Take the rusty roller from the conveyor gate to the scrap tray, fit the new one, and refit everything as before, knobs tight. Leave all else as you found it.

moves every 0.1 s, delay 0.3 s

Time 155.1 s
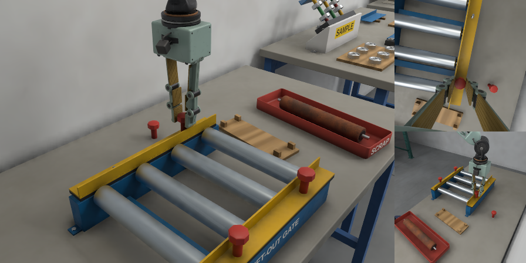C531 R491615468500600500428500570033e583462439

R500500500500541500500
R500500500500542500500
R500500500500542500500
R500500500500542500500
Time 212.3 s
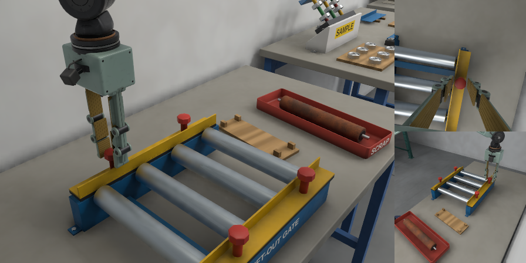C531 R453616426500600500419500559048e562488415

R500500500500458500500
R500500500500458500500
R500500500500459500500
R500500500500459500500
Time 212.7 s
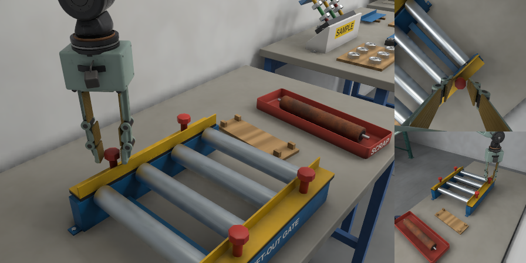C531 R453616426500600500400500501048e562488415

R500500500500464500460
R500500500500478500460
R500500500500498500460
R500500500500520500463
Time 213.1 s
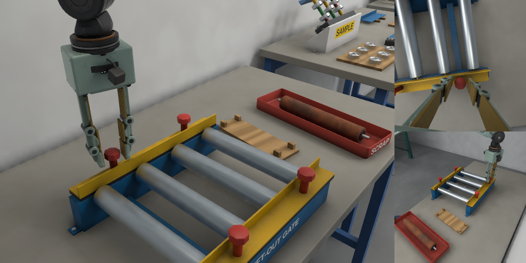C531 R453616426500600500418500443048e562488415

R500500500500536501500
R500500500500542501500
R500499500500542500500
R500499500500542500500
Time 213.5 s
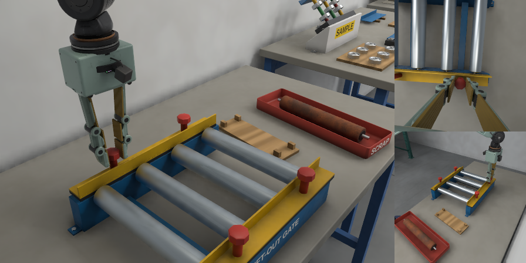C531 R453616426500600500423500437034e562489415

R500499500500542500500
R500499500500542500500
R501499500500542500500
R501499500500542500500
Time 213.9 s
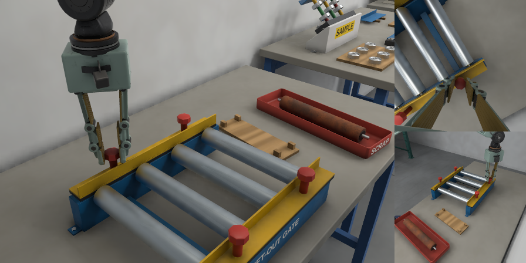C531 R453616426500600500400500494034e562488415

R501499500500542500500
R501499500500542500500
R501499500500542500500
R501499500500541500500
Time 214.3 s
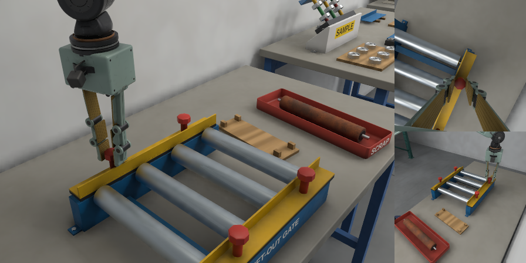C531 R452616426500600500415500553034e562489415

R501499500501541500500
R501499500501542500500
R501499500500542500500
R501499500501542500500
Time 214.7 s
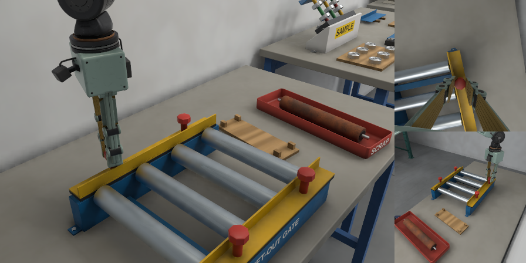C531 R452616426500600500462500592034e562489415

R501499500501542500500
R501499499500542500500
R501499499501542500500
R501499499501541500500
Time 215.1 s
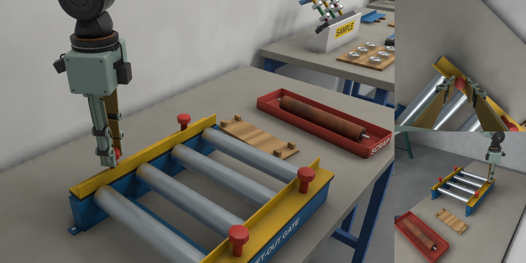C531 R452616426500600500523500597034e562489415

R501499499500541500500
R501499499500542499500
R501499499500542499500
R501499499500542499500
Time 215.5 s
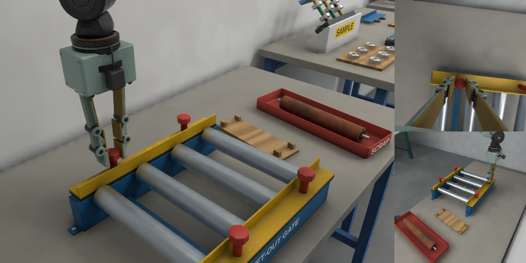C531 R452616426499600500575500566034e562488415

R501499499500542499500
R501499499500542500500
R500499499500542500500
R500499499500541500500
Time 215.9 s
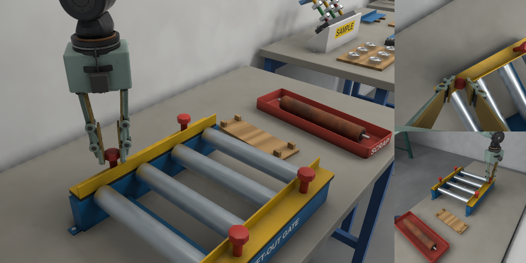C531 R453616426500600500599500510034e562488415

R500499499500541500500
R500499499499542500500
R500499499500536500500
R500499499500520500500
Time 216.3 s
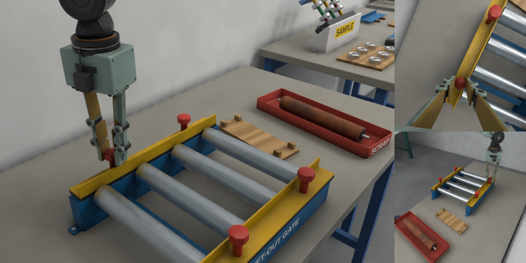C531 R453616426500600501587500450034e562488415

hold
hold
R500499499499482500513
R500499499499465500500
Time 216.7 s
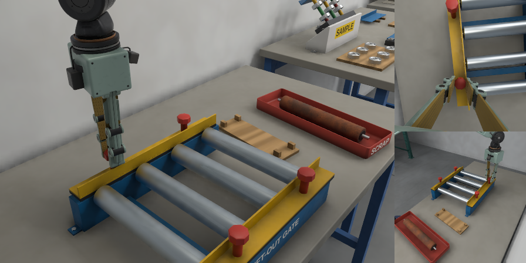C531 R453616426500600501554500416034e562488415

R500499499500458500500
R500499500500457500500
R500500501500458500500
R500500501499458499500
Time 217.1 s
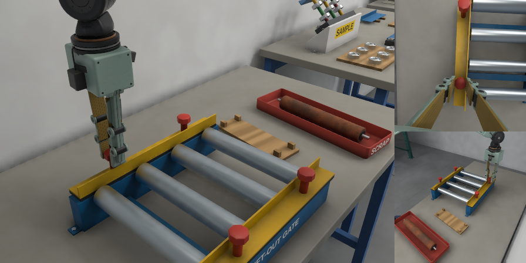C531 R453616426500600500572500431038e562488415

R500500500500458499500
R500501500500458500500
R500500499500459500500
R500500500500459500500
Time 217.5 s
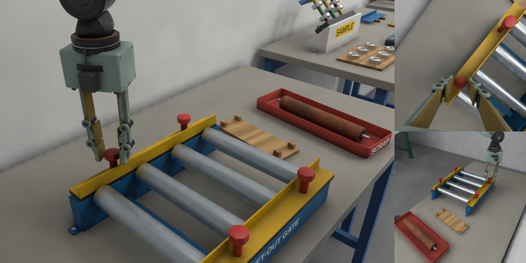C531 R453615426500600500599500487047e562488415

R500501500500458500500
R500500500500458500500
R500499500500458500500
R500500500500459500500
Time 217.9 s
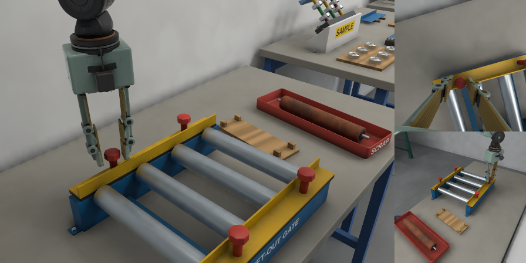C531 R453616426500600500589500546047e562488415

R500500500500459500500
R500500500500458500500
R500500500500458499500
R500499500500458500500
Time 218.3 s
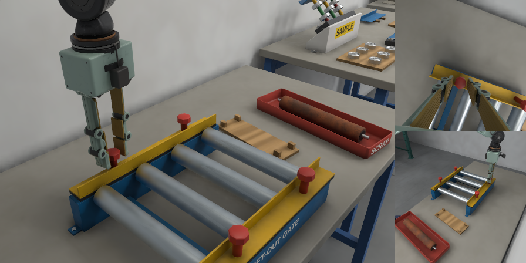C531 R453615426500600500545500589047e562488415

R500501500500459500500
R501500500500459500500
R500500500500458500500
R500500500500458500500
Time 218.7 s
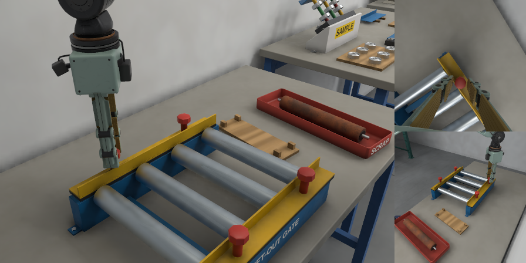C531 R453616426500600500484500599047e562488415

R500500500500458500500
R500500500500459500500
R500500500500459500500
R500500500500458500500
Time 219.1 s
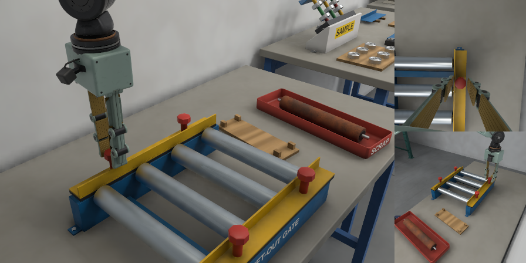C531 R453616426500600500430500571047e562488415

R500500500500458500500
R500500500500458500500
R500500500500459500500
R500500500500459500500
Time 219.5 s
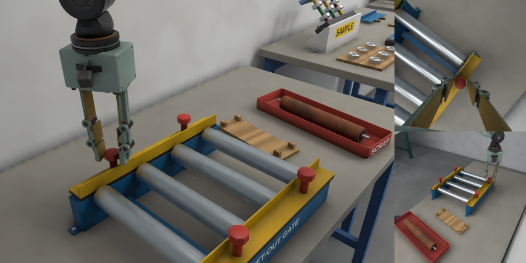C531 R453616426500600500401500517047e562488415

R500500500500458500500
R500500500500462500460
R500500500500477500460
R500500500500496500460
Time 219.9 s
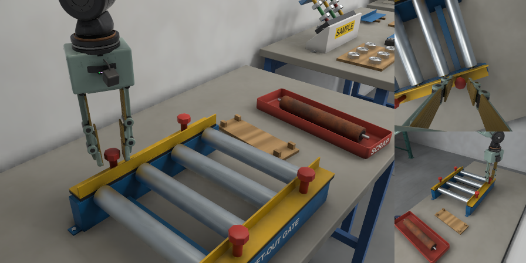C531 R453616426500600500410500457047e562488415

R500500500500518500460
R500500500500534500465
R500500500500542500500
R500500500500543500500
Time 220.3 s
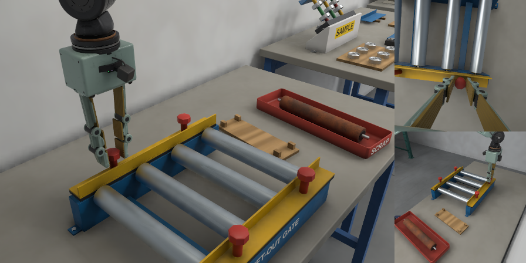C531 R453616426500600500430500429035e562488415

R500500500500542500500
R500500500500542500500
R500500500500542500500
R500500500500542500500
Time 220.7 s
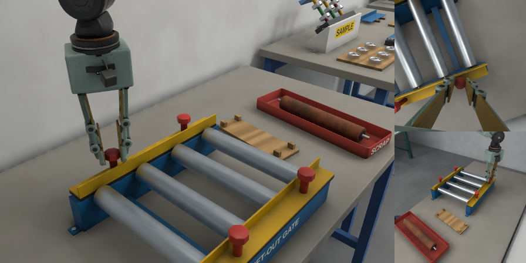C531 R453616426500600500403500477034e562488415

R501500500500542500500
R501500500500542500500
R501500500500542500500
R501500500500542500500
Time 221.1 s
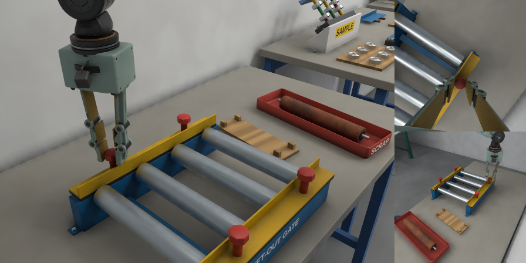C531 R453616426500600500407500537034e562488415

R501500500500542500500
R501499500500542500500
R501499500500543500500
R501499500500542500500
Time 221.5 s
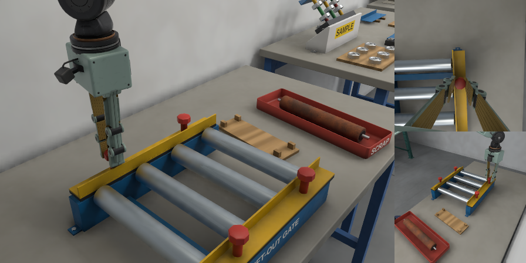C531 R452616426500600500447500585033e562488415

R501499500500542500500
R501499500500542500500
R501499499500542500500
R501499499500542500500
